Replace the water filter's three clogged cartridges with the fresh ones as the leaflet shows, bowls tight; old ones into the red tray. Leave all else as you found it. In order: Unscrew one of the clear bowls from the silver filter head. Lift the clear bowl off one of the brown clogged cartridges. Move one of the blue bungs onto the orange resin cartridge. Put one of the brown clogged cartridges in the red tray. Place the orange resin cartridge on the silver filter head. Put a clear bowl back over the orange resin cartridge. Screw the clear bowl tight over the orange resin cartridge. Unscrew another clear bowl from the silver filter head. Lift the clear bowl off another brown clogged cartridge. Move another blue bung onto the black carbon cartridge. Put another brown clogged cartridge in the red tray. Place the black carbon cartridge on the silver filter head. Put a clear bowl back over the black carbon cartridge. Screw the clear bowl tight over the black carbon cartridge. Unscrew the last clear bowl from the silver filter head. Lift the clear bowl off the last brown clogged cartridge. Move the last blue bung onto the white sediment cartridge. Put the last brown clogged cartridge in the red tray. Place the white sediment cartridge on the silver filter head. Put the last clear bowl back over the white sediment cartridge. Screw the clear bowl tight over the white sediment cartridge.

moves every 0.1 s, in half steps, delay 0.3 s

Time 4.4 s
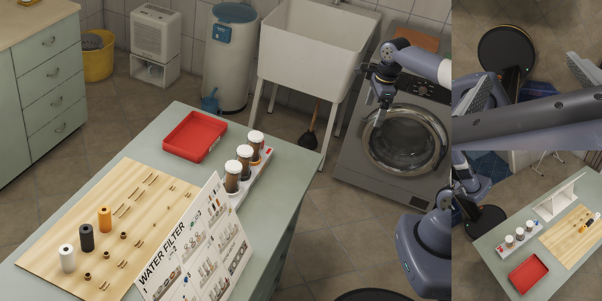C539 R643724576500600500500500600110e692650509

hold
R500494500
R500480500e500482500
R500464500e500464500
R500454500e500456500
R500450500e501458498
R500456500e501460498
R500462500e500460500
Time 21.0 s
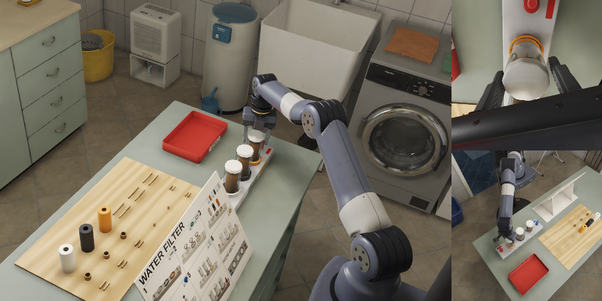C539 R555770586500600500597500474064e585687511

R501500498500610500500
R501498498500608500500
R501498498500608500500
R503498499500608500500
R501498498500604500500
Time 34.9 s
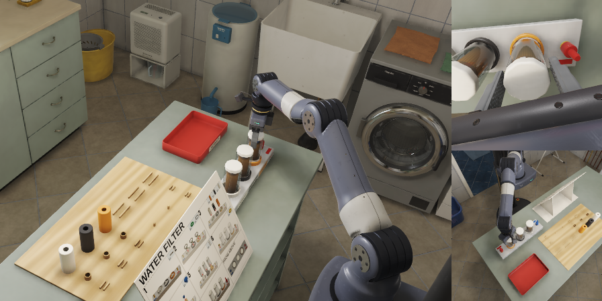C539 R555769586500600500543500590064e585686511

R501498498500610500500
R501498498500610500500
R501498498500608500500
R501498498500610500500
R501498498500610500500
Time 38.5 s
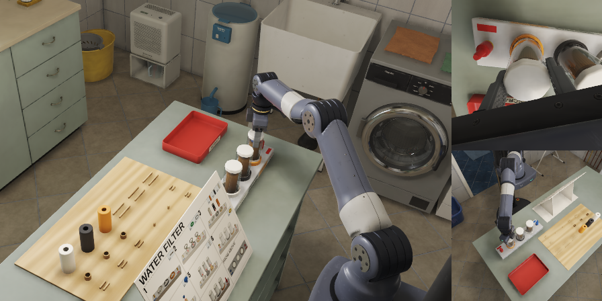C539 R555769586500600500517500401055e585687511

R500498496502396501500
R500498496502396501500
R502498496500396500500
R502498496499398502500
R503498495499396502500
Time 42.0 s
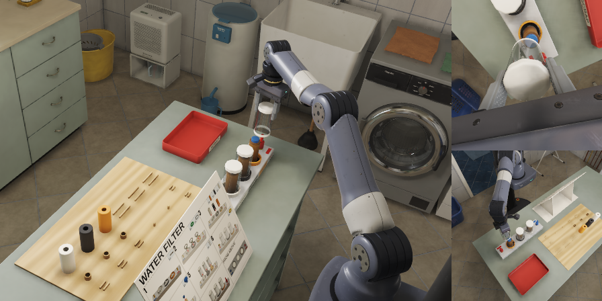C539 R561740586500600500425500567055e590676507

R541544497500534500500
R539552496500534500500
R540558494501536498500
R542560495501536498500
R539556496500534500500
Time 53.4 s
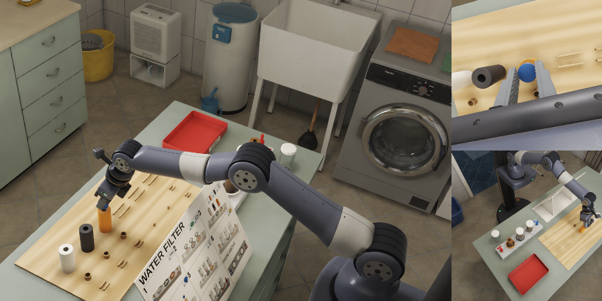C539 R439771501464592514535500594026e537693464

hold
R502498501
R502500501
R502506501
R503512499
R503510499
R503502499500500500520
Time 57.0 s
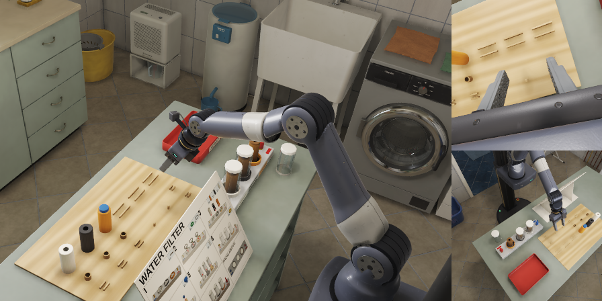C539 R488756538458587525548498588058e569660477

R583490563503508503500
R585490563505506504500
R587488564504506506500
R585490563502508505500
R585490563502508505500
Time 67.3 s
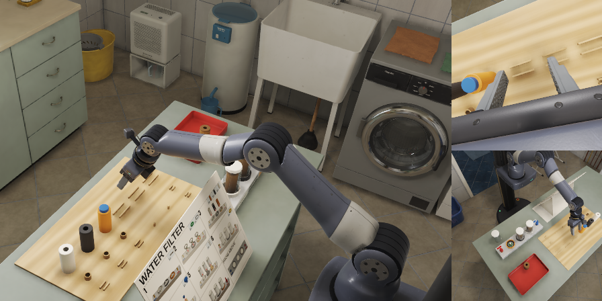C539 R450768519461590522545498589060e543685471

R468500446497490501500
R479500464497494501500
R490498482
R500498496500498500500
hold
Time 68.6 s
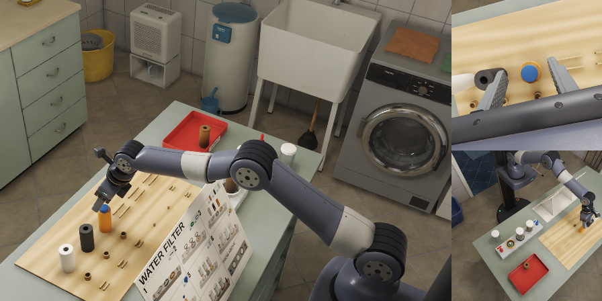C539 R439769501460591515535500594060e538690464

hold
R502506501
R502520501
R503538499
R504554500
R503556499
R502544501
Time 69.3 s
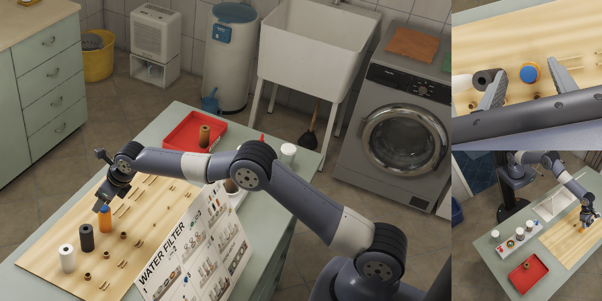C539 R438772501460591515535500594060e537693464

R503528499
hold
R502500501
R502498501
R504498502500500500460
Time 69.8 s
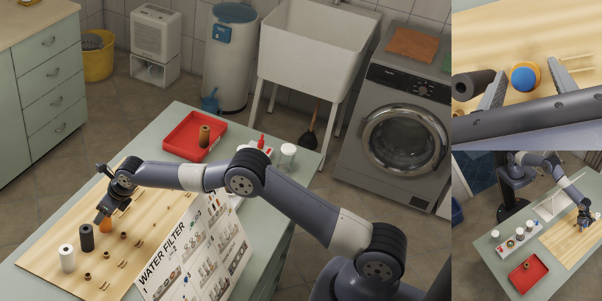C539 R439784501460591515535500594060e535698465

R503498499500500500460
R503498499500500500460
R503498499500500500460
R502498501500500500460
R502498501500500500490
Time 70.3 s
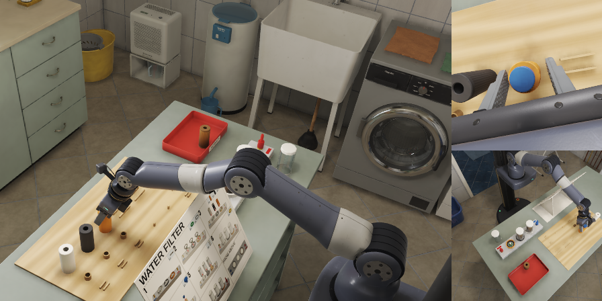C539 R439784501460591515535500594046e535698465

R502498501499500502490
R502498501499500502490
R502498501500500500500
hold
hold
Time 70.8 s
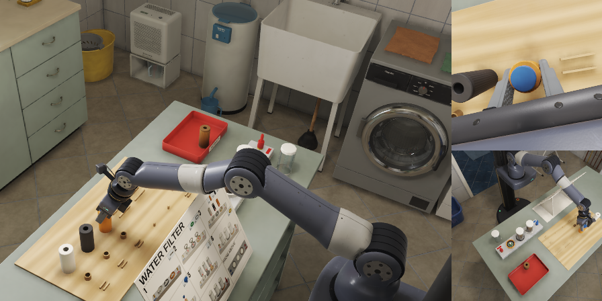C539 R439784501460590515535500594037e535698465

hold
hold
R503482499
R504464500
R507440503
R517428512500504500500
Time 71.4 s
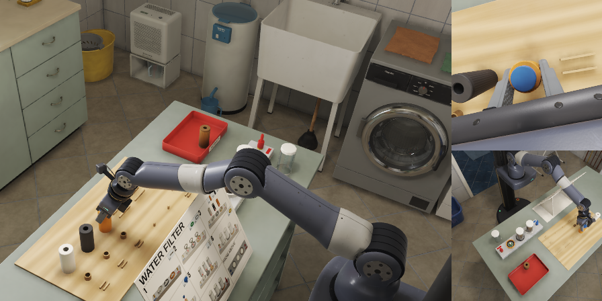C539 R439783501460591515535500594037e535697465

R541430530498508499500
R567444551499514497500
R582460562499516497500
R585470563499518497500
R587476564499518497500
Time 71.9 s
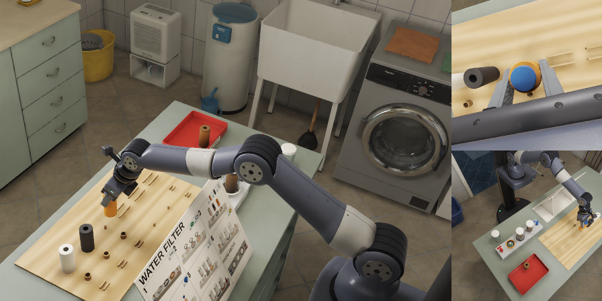C539 R447766507462591517540500592037e542683466

R591476566499518497500
R589476565499518497500
R587476564498518499500
R589476565498518499500
R587476564501518498500
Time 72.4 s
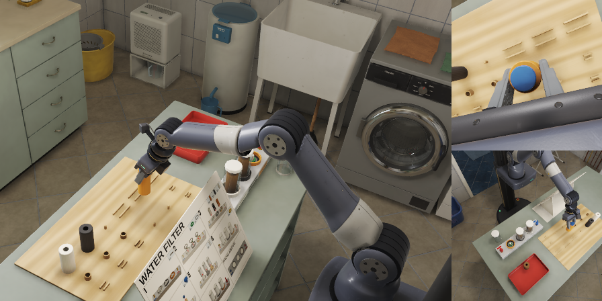C539 R470760525466592522555500584037e555670472

R587474564501518498500
R587476564501518498500
R587476564501518498500
R589476565500518500500
R589474565500518500500
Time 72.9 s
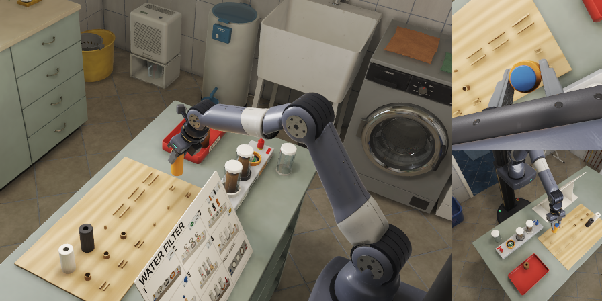C539 R496753544472592527569500572037e567662477

R588476562502518501500
R588476562503518499500
R589478565503518499500
R587482564502518501500
R587488564502518501500
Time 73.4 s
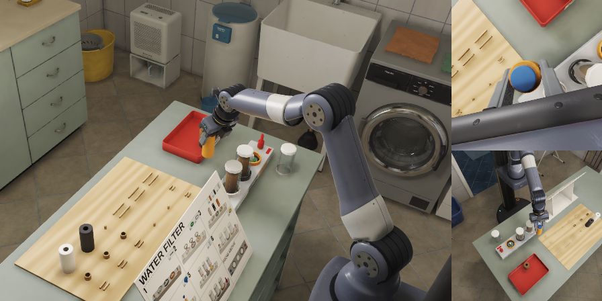C539 R517748560476592532580500560037e579657482

R587494564502518501500
R588506562502518501500
R580530556502516501500
R568554549502514501500
R550570536502510501500
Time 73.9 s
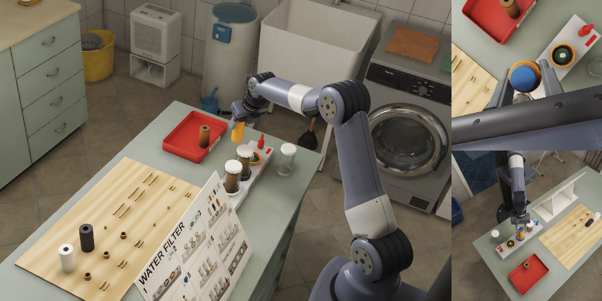C539 R541746578481591536589500546037e588658489

R534570522502508501500
R522556514
R514538508502502501500
R505516503
R503502497
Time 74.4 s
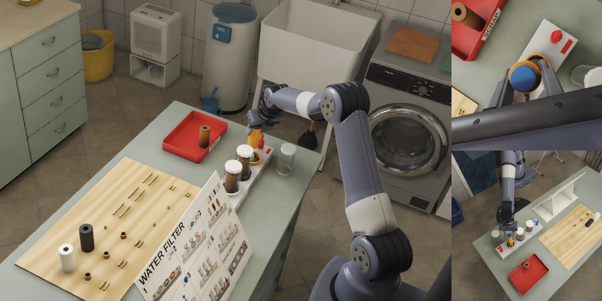C539 R553763588484591539592500538037e590665498

R502498496
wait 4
R500498496
hold
hold
hold
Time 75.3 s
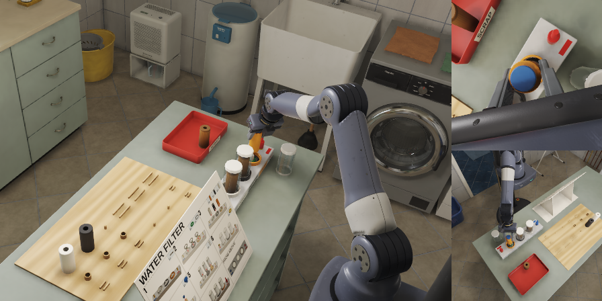C539 R554765588484590539593500538037e590666499

R501510498
R501522498
R501528498
R501526498
R501524498
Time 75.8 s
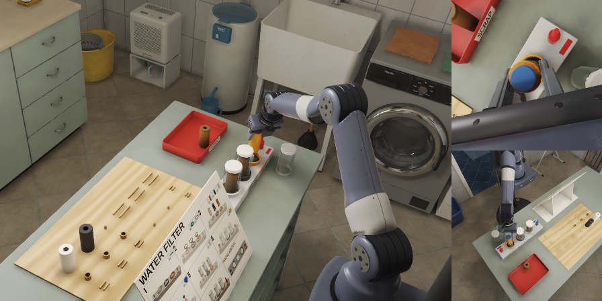C539 R554767588484591539593500538037e590667500

R501522498
R501520498
R501518498
R501510498
hold
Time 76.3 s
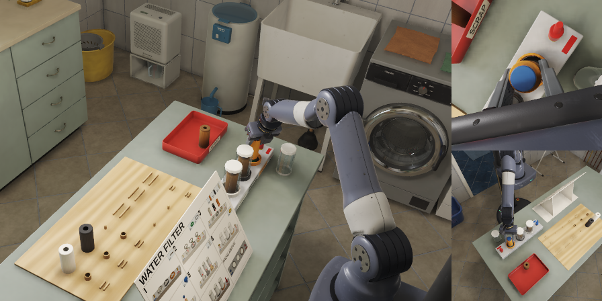C539 R554775588484591539593500538037e589671502

hold
R501500498500500500521
hold
hold
hold
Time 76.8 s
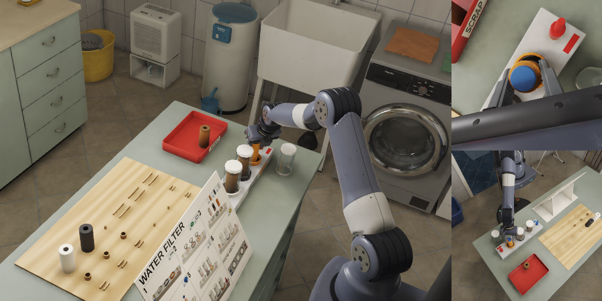C539 R554776588484590539593500538039e589671503

hold
hold
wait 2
R501484498
R501468498500500500522
R501446498
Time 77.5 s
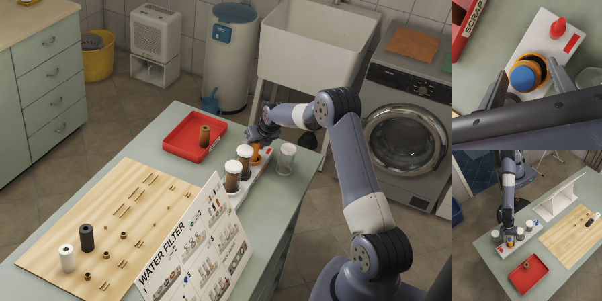C539 R554776588484591539593500538058e589671503

R503430499
R507414499499498497500
R514414498496492494500
R528446495492484490500
R540484494489476486500
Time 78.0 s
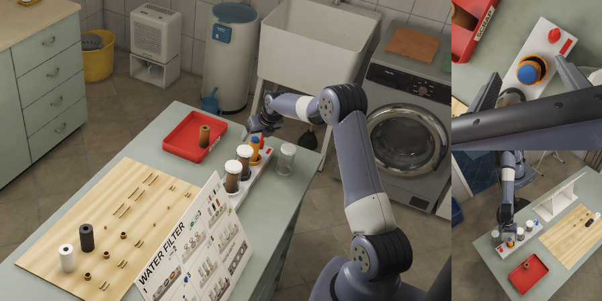C539 R555759588484591539592499539080e591665498

R545512494488472483500
R546516495488472483500
R545518494485472484500
R545516494484472486500
R545518494486472487500
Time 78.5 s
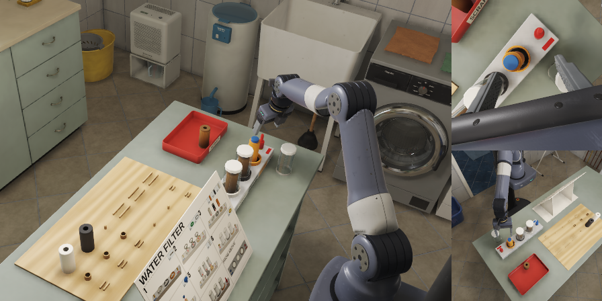C539 R564756587489596527581493558080e595664498

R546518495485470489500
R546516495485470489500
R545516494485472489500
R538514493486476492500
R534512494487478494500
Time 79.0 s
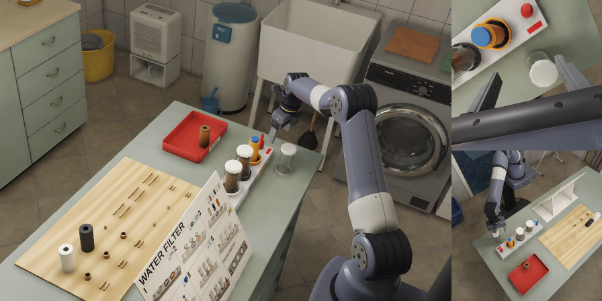C539 R576761586495599511561494579080e599669504

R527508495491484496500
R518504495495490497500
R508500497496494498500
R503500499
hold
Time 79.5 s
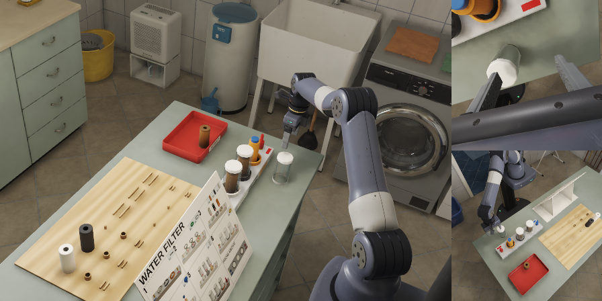C539 R584764585499600500546500589080e601673508

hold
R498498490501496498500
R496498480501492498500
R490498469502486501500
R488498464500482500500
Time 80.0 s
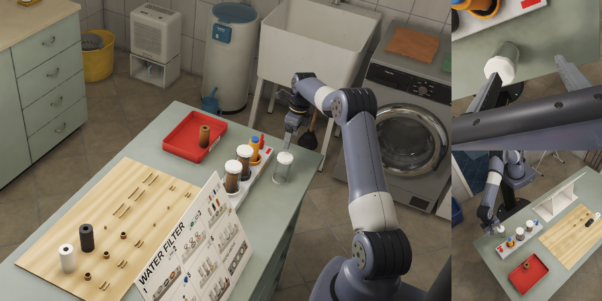C539 R585764584500600500544500590080e601673508

R487498461500482500500
R487498461500482500500
R491498467500484500500
R493498477500488500500
R497498488
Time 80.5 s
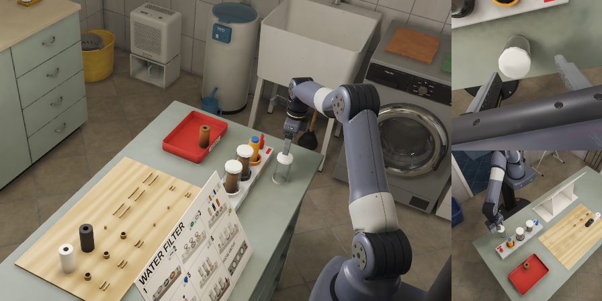C539 R582764575500600500530500595080e599667502

hold
hold
R501514498
R501532498
R501550498
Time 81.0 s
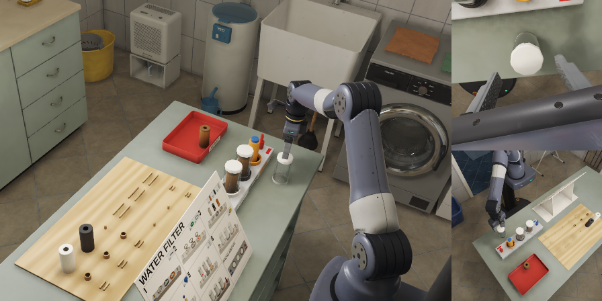C539 R581764572500600500525500597080e599665501

R501560498
R501556498
R501540498
R501520498
hold
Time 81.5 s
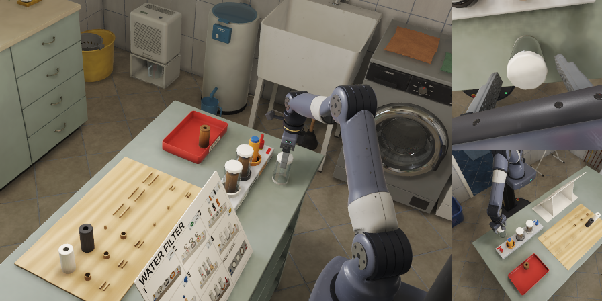C539 R581778572500600500525500597080e598671505

hold
R501496498500500500460
R501498498500500500460
R500498500500500500460
R501498498500500500460
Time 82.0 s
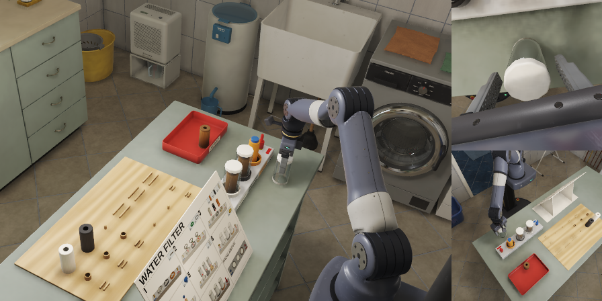C539 R581780572500600500525500597076e598672506

R501498498500500500460
R501498498500500500490
R501498498500500500490
R501498498500500500490
hold
hold
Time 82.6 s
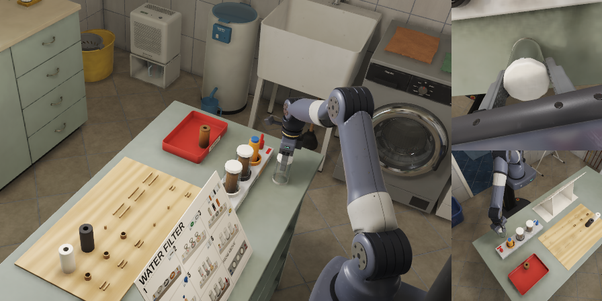C539 R581780572500600500525500597055e598672506

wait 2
R501484498
R499464497
R498440499502498501500
R494422504500494500500
R480412511500484500500
R466410517500474500500
R458414520500466500500
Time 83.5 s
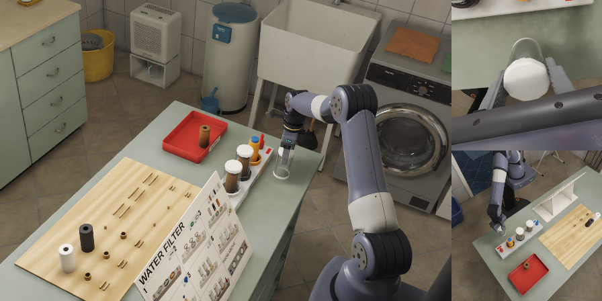C539 R580769573500600500523500597055e598667502

R454422523500464500500
R454436523500464500500
R453448525500464500500
R453464525500464500500
R454480523499464502500
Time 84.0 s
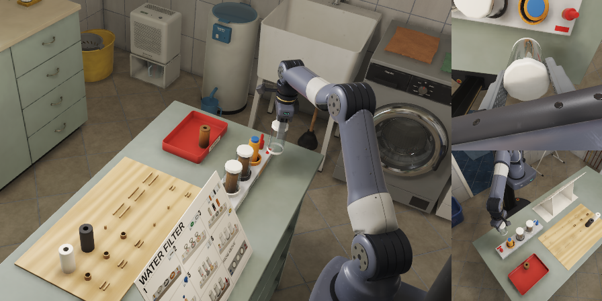C539 R567746579500600500490500599055e594667501

R458488520499466502500
R465492519502470501500
R474494514502478501500
R483496508500486500500
R492498503
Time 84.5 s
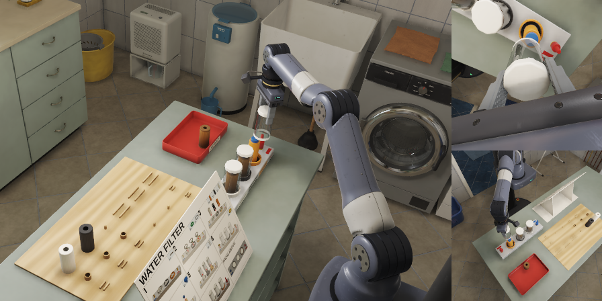C539 R556741585500600500460500592055e588677507

R498498499500498500500
hold
hold
R502512496
R502528496
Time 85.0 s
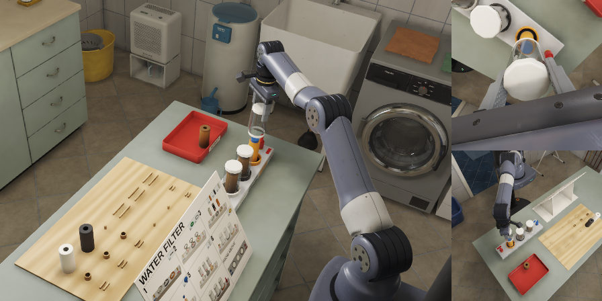C539 R554741586500600500456501590055e586681508

R502548496
R501562498
R501568498
R501568498
R501560498502500501500
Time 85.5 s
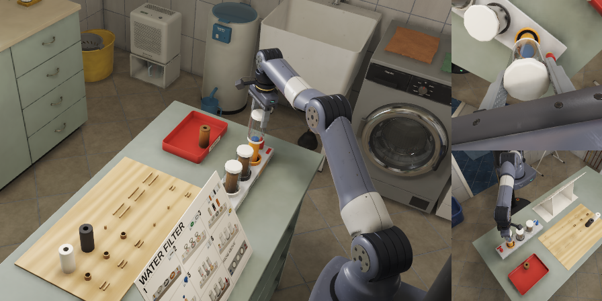C539 R554751586500600499456501590055e586682509

R502548496
R502534496
R501524498
R501510498
hold
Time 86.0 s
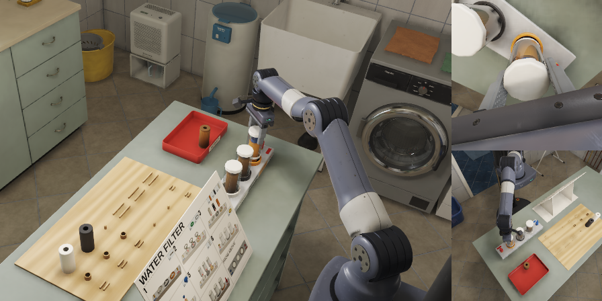C539 R554767586500600500456500590055e585686511

hold
R502500496500546500500
R502502496500592500500
R502502496500610500500
R502502496500612500500
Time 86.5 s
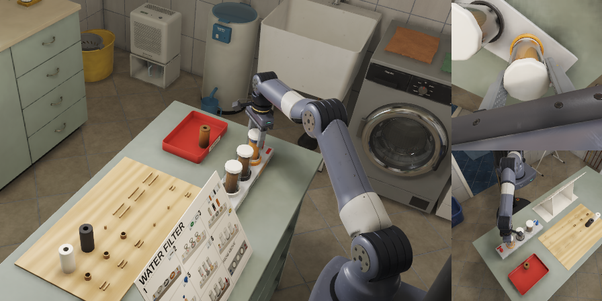C539 R554768586500600500468500595055e585686511

R502502496500612500500
R502502496500612500500
R502502496500612500500
R502502496500610500500
R502502496500612500500
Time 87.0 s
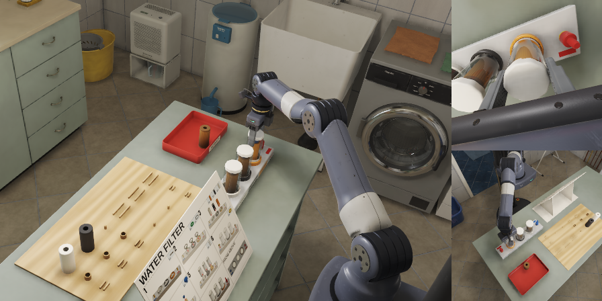C539 R554768586500600500565500576055e585686511

R500502496500612500500
R500502496500612500500
R500502496500612500500
R500502496500612500500
R500502496500612500500
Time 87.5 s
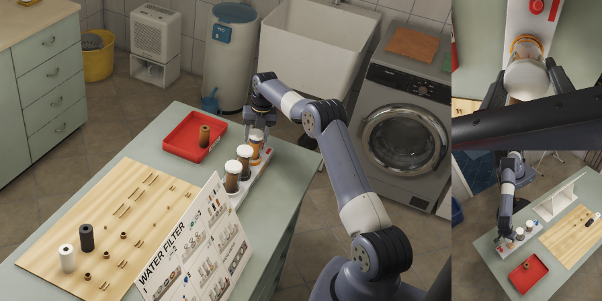C539 R555768586500600500599500483055e585687511

R500502496500610500500
R500502496500612500500
R500502496500612500500
R500502496500610500500
R500502496500612500500
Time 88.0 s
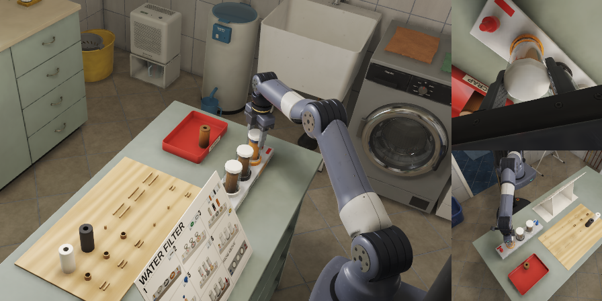C539 R555768586500600500535500406055e585687511

R499502497500608500500
R499502497500582500500
R499502497500552500514
R499502497500528500509
R501500498
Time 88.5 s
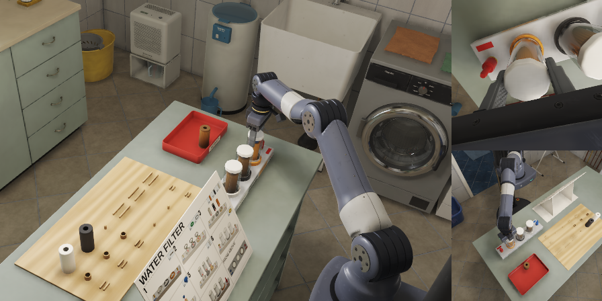C539 R555769586500600500445500417055e585687511

hold
hold
hold
R501498498502500501505
R501498498500500500514
R501498498500492500500
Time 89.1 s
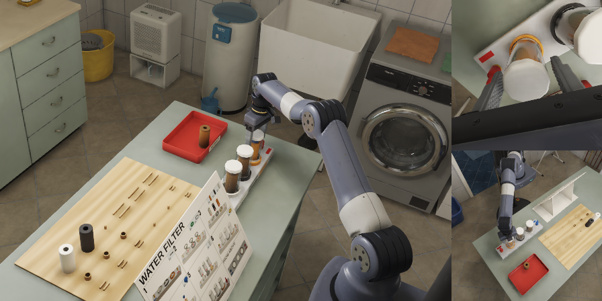C539 R554769586500600500435500424069e585687511

R501498498500456500497
R502496496500418500500
R501498498500400500500
R501498498500396500500
R501498498500396500500
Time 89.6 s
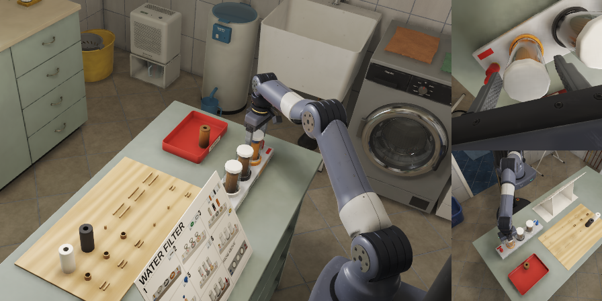C539 R554769586500600500453500412069e585687511

R501498498500396500500
R501498498500394500500
R502498496500394500500
R502498496499398502500
R501498498499398502500
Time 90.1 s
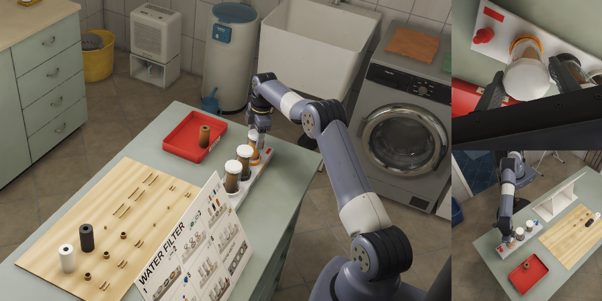C539 R554769586501600500548500412064e585687511

R503498499500396500500
R501498498500396500500
R501498498500394500500
R501500498502394501500
R501498498502396501500
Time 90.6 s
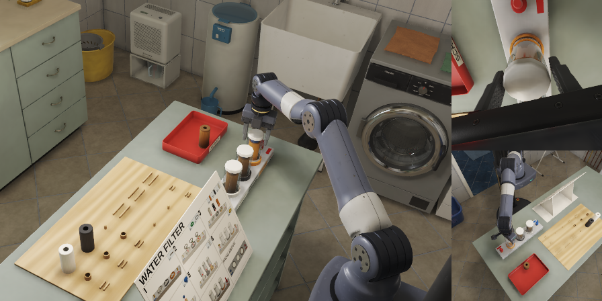C539 R555769586500600500600500490064e585687511

R501498498500394500500
R501498498500396500500
R501498498500396500500
R503498499500396500500
R501498498500396500500
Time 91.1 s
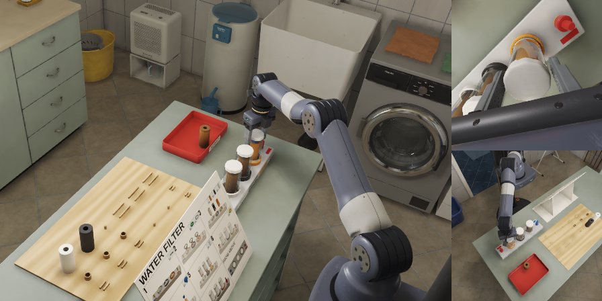C539 R554769586500600500563500578064e585687511

R502498496500394500500
R502498496502394501500
R501498498502398501500
R501498498500400500500
R501498498500422500500
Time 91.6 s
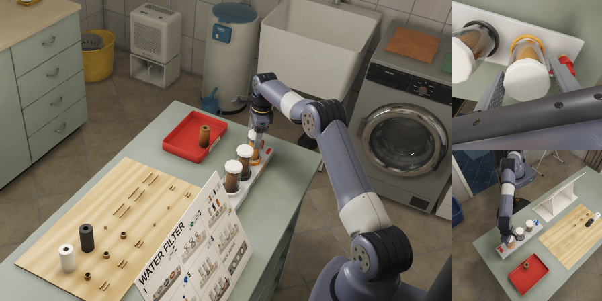C539 R554769586500600500460500592064e585687511

R501498498500450500500
R501498498502474501500
hold
R501498498500500500500
R503498499500502500460
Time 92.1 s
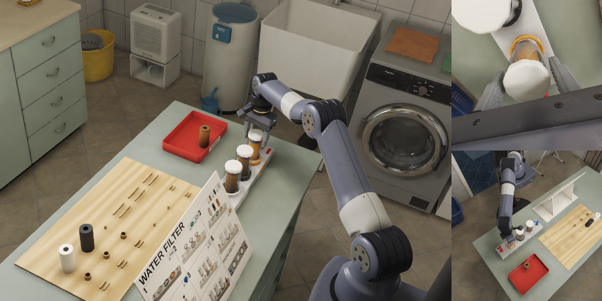C539 R554769586500600500415500553064e585687511

R501498498500500500460
R501498498500500500460
R501498498500500500460
R501498498500500500490
R501498498500500500490
